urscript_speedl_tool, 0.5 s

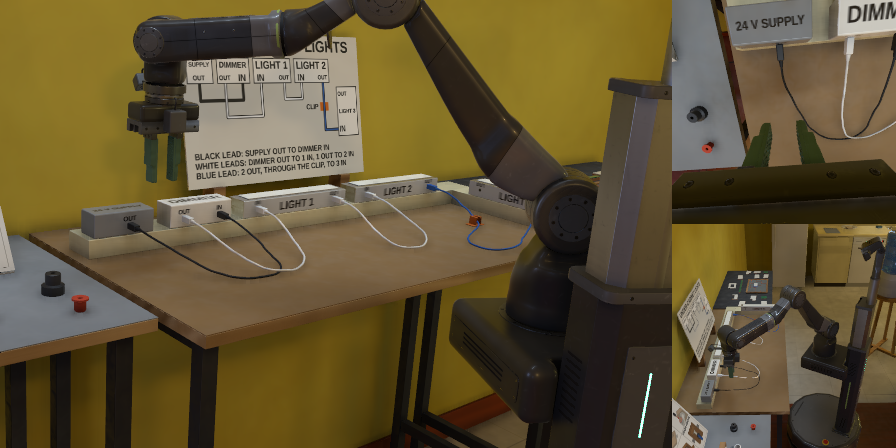R -269 317 1447, 0 100 0, 73 0 68, 29. Base. Camera 487, 2 25 97, 100 -8 0

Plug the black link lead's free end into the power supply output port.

speedl(in_tool([-0.006, 0.001, -0.006, 0.00, 0.00, 0.00]), a=5)
rq_move(188)
set_base([0.000, 0.000, 0.000])
